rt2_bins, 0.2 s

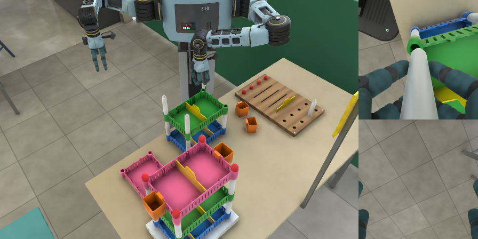R 232 -451 324, 0 0 -100, 98 22 0, 112, tips 19 -66 131, 19 66 131, -19 66 131, -19 -66 131. L 299 7 231, 3 -1 -100, 90 43 3, 14, tips 18 15 130, 19 -15 130, -19 -6 127, -19 6 127. Base. Camera 1372 -21 1144, -67 -5 -74, -2 100 -5

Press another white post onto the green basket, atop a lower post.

0 128 128 128 128 128 128 0 128 128 128 128 128 128 128 128 128 128 128 128 128 128 127 128 128 128 255 128 128 128 128 128 128 128 128 128 128 128 128 128 128 128
